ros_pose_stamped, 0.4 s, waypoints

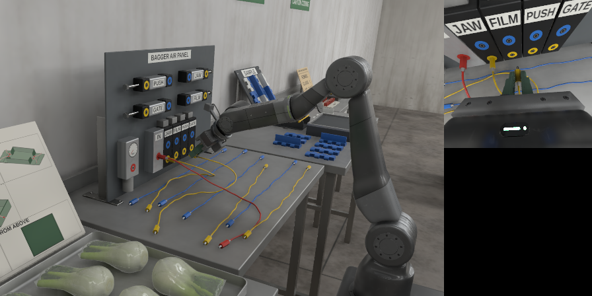R 708 -98 95, 70 -8 -71, -10 -99 0, 12. Base. Camera 52 1123 538, 40 -87 -29, -90 -43 6
pose: {position: {x: 0.7083, y: -0.0982, z: 0.0947}, orientation: {x: 0.923, y: -0.048, z: 0.382, w: 0.021}}
gripper: {position: 0.0120}
base: {forward: 0.0000, left: 0.0000, turn_left: 0.000}

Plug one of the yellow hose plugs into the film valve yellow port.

pose: {position: {x: 0.7311, y: -0.0934, z: 0.0855}, orientation: {x: 0.924, y: -0.002, z: 0.383, w: 0.002}}
gripper: {position: 0.0000}
base: {forward: 0.0002, left: 0.0000, turn_left: 0.000}
